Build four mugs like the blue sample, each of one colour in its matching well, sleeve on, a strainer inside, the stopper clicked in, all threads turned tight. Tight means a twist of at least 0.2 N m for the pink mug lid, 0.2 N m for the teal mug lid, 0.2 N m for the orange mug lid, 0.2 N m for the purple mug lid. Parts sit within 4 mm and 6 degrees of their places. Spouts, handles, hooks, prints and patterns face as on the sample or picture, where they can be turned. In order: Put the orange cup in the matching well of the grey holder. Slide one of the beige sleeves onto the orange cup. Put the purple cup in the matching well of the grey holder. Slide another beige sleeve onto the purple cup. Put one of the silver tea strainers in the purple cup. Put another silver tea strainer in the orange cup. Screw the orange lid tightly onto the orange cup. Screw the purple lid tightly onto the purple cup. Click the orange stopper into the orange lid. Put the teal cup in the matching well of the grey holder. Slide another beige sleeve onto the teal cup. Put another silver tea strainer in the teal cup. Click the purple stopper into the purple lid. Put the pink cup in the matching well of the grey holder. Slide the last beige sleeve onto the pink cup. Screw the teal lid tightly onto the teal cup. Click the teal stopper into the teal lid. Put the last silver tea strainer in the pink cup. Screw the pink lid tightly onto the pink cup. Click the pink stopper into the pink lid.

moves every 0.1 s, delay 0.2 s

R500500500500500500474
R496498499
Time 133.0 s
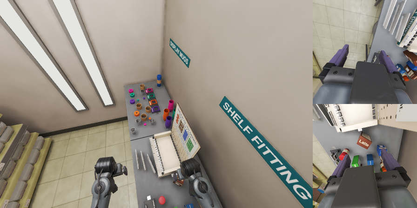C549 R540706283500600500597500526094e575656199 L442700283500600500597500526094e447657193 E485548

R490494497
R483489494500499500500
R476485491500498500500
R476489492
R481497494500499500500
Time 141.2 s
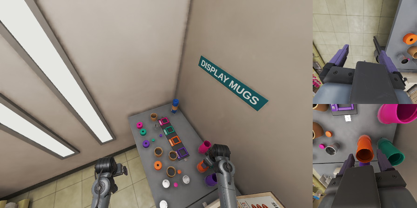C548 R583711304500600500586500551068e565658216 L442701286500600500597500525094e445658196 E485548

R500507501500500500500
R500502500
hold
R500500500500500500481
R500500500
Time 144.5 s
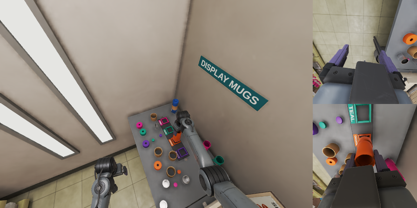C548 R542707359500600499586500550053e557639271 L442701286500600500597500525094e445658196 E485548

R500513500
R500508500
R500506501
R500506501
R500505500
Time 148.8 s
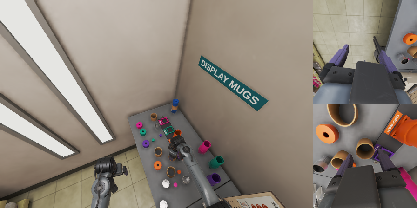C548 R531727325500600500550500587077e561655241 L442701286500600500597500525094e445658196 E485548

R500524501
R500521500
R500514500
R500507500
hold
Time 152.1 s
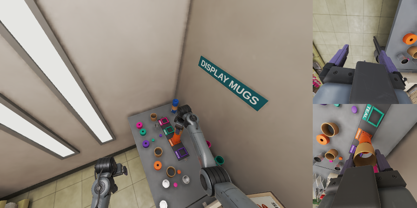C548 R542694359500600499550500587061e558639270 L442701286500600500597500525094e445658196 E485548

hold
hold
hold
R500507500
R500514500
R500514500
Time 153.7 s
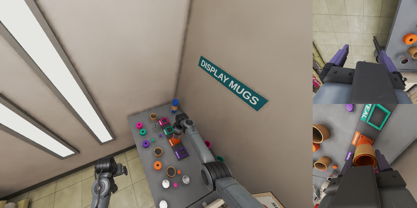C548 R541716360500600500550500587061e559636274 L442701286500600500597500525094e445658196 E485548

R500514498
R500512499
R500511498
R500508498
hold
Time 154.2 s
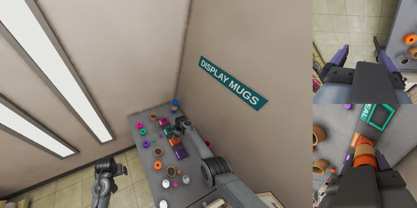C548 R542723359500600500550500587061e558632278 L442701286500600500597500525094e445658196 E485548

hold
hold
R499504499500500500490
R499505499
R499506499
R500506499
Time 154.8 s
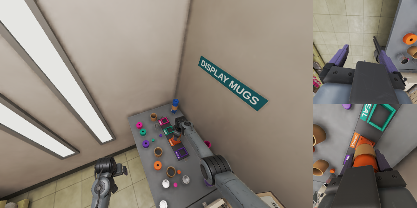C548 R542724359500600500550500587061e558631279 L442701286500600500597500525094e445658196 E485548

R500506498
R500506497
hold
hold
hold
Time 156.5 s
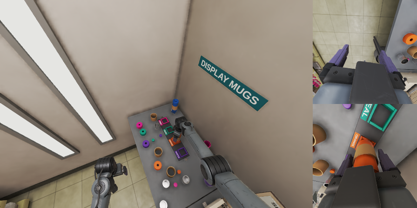C548 R542724359500600500550500587077e558632279 L442701286500600500597500525094e445658196 E485548

R500462500500515500500
R502460498501517501500
R504464493502518502491
R511475482504518504500
R518486471504518504500
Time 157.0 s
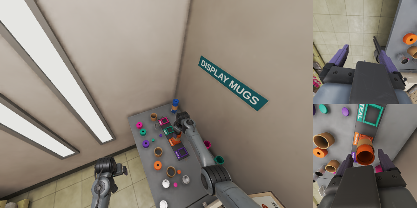C548 R542708359499600501568500573077e559639270 L442701286500600500597500525094e445658196 E485548

R525496462503519502500
R527500459502520501500
R529501458501520501500
R529501457500520500500
R529501457499520500500
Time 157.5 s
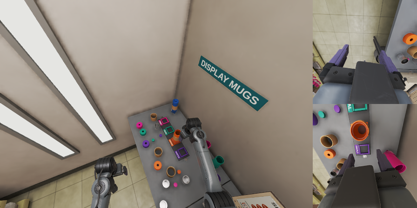C548 R552700343496600509590500544068e561653248 L442701286500600500597500525094e445658196 E485548

R529502457499519500500
R528502457500519500500e515505459
R528501457500520499500e515503459
R528501457499520499500e511500460
R529501457499520500500e507498461
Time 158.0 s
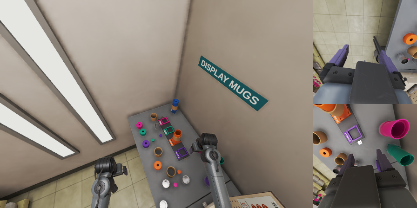C548 R568701319498599510600501508068e567658224 L442701286500600500597500525094e445658196 E485548

R528501457499520500500
R527502457498519500500
R526504460496518501500
R522506465494517502500
R514507476494514502500
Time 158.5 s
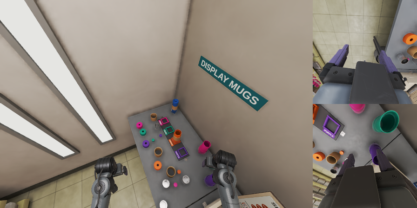C548 R583701295502600508595500470068e570657202 L442701286500600500597500525094e445658196 E485548

R508508486496509502500
R503505495498504501500
hold
R500500501
hold
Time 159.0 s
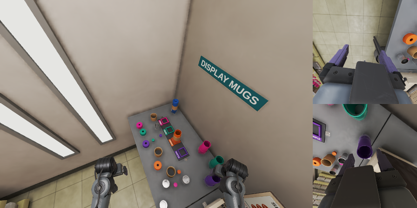C548 R590704283500600500587500450068e568656197 L442701286500600500597500525094e445658196 E485548

R500501500
R500506500
R500513501
R500520501
R500525500
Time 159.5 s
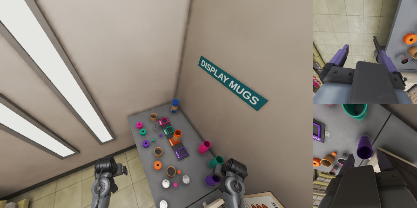C548 R590706283500600500587500450068e568656197 L442701286500600500597500525094e445658196 E485548

R499522499
R499515500
R500507500
hold
hold
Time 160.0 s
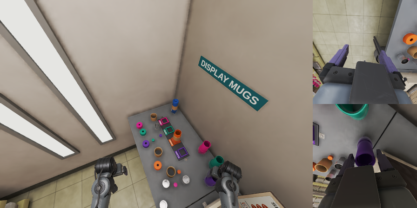C548 R590716283500600500587500450068e563656198 L442701286500600500597500525094e445658196 E485548

R500500500500500500481
hold
hold
hold
hold
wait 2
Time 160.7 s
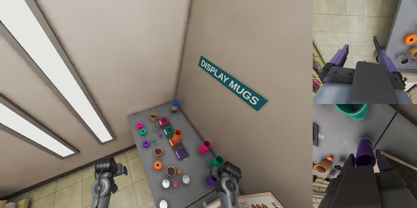C548 R590717283500600500587500450057e563656198 L442701286500600500597500525094e445658196 E485548

hold
R499493502500500500496
R496487506500499500500
R490484515500498500500
R482484524500497500500
R476487532500497500500
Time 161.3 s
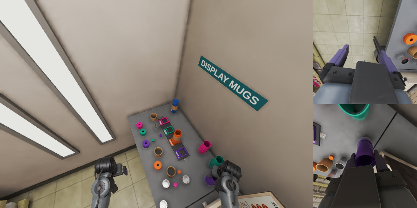C548 R589714285500600500587500451053e565656199 L442701286500600500597500525094e445658196 E485548

R473490537500497500500
R470491539500496501500
R470491539500496501500
R470491539500497500500
R471492539500497500500
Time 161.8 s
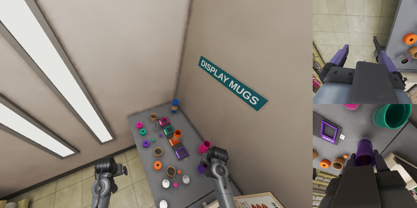C548 R577708302500600500590500456053e572658213 L442701286500600500597500525094e445658196 E485548

R471494540501496500500
R470497539501496500500
R473501536500497500500
R477503531500497501500
R483506522
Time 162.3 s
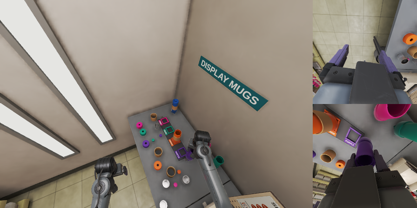C548 R560704324500600500593499462053e569657235 L442701286500600500597500525094e445658196 E485548

R490508511501498500500
R496506504
R500501501500500500500
hold
hold
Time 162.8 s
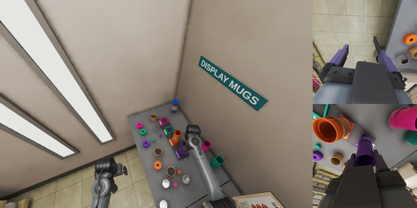C548 R552708334500600500594500466053e564654245 L442701286500600500597500525094e445658196 E485548

R500500500
hold
R500504500
R500510500
R500513500
R499510500
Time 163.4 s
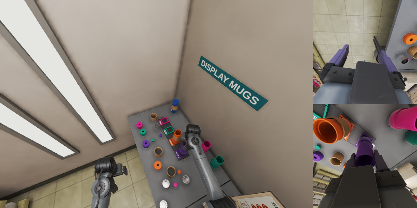C548 R552708334500600500594500466053e563654245 L442701286500600500597500525094e445658196 E485548

R499507501
R500506500
R500506500
R500505500
R500503500
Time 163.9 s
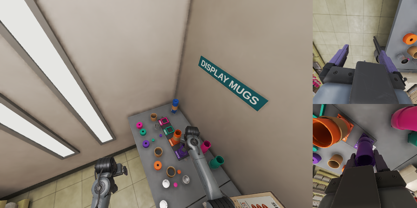C548 R552714334500600500594500466053e562654245 L442701286500600500597500525094e445658196 E485548

hold
hold
R500501500500500500515
hold
hold
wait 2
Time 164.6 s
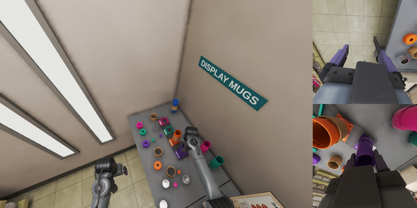C548 R552715334500600500594500466055e562654245 L442701286500600500597500525094e445658196 E485548

hold
R500496500500498500500
R500489500500495500500
R500480499501492500500
R498471497503488500500
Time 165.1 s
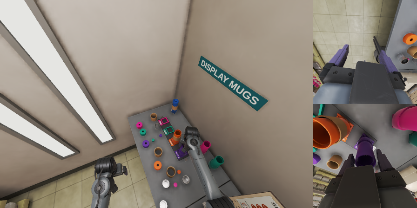C548 R552714334500600500594500467068e562654245 L442701286500600500597500525094e445658196 E485548

R493471490504484499509
R485479481505483499500
R478492472505482500500
R473504465504480500500
R472514463502480500500
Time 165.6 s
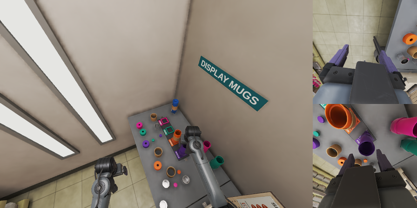C548 R549701330500600506600500491068e566656238 L442701286500600500597500525094e445658196 E485548

R474524465501480500500
R475531467499480500500
R476533467498480500500
R478532469497481499500
R481531472495482498500
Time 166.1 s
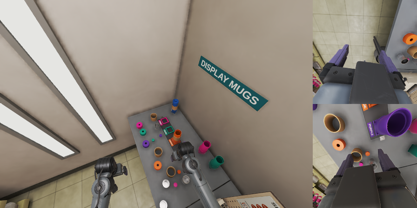C548 R535711311497600509596500529077e566658220 L442701286500600500597500525094e445658196 E485548

R487527479495485497500
R492519488496490498500
R497511494497494499500
R499505498
hold
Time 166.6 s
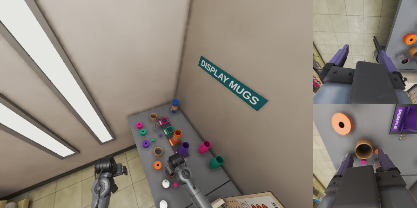C548 R526726298500600501583500556077e566658217 L442701286500600500597500525094e445658196 E485548

hold
hold
R500506500
R500513500
R500520500
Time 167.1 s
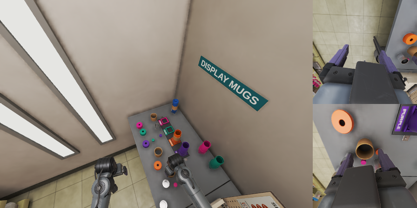C548 R525727297500600500582500558077e566658217 L442701286500600500597500525094e445658196 E485548

R500523500
R500520500
R499514500
R500507500
R500502500
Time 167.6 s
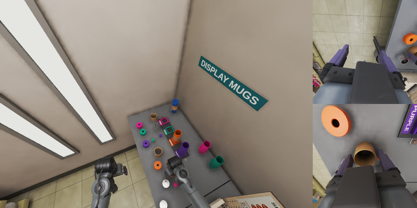C548 R525738297500600500582500557077e565658219 L442701286500600500597500525094e445658196 E485548

hold
R500500500500500500481
hold
hold
hold
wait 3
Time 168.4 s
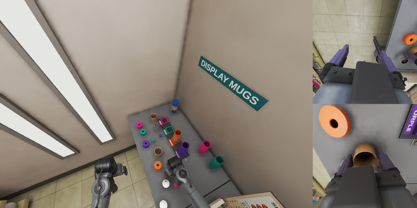C548 R525739297500600500582500557068e564658219 L442701286500600500597500525094e445658196 E485548

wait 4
Re495500498
hold
R499497500500500500492e496500497
R501489502502500500500e499500495
R503479506503500502500e503500492
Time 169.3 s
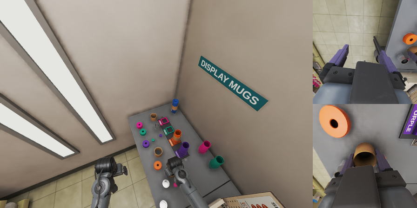C548 R525739297499600500582501557062e563658219 L442701286500600500597500525094e445658196 E485548

R507468512505500503500e504500491
R513461519505500503500e502500494
R514457522503500503500
R516456524502500501500
R517456524
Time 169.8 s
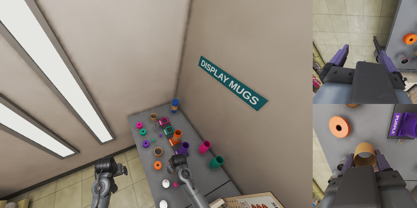C548 R528725302496600506582500557061e563658215 L442701286500600500597500525094e445658196 E485548

R518457524500500500500
R517457524
R518461526
R521469528499500499500
R523480531498500498500
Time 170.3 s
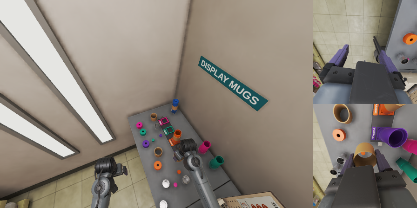C548 R538701315494599508582500558061e563658223 L442701286500600500597500525094e445658196 E485548

R525493533496500497500
R523502529495500497500
R516507519496500497500
R508508509497500497500
R503505503
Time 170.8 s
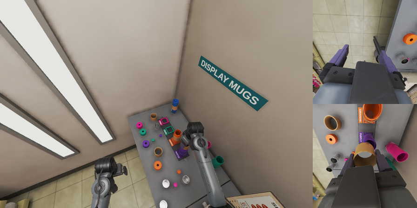C548 R550693332497600502582501558061e563655242 L442701286500600500597500525094e445658196 E485548

R501501501
hold
hold
hold
R499507500
R499514499
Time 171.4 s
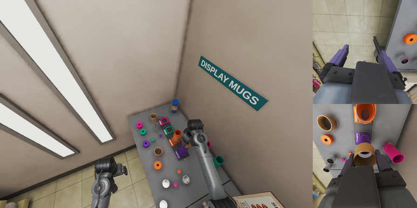C548 R552695334500600500582500558061e564654245 L442701286500600500597500525094e445658196 E485548

R500515499
R500513500
R500515501
R500520500
R500527499
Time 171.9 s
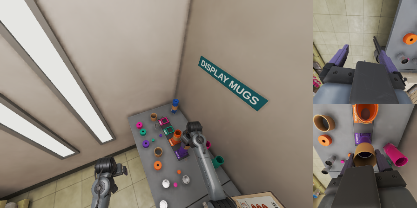C548 R552701334500600500582500558061e564654245 L442701286500600500597500525094e445658196 E485548

R500532498501500500500
R500532498
R500529497
R500524498
R500520498
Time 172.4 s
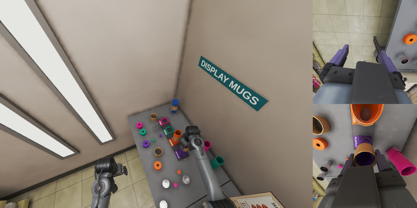C548 R552713334499600501582500558061e563654244 L442701286500600500597500525094e445658196 E485548

R500517498
R500515499
R500516499
R500516499
R500515498
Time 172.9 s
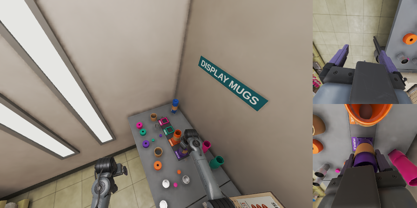C548 R552721334500600500582500558061e562654245 L442701286500600500597500525094e445658196 E485548

hold
hold
hold
R501507496
R501502496500500499515
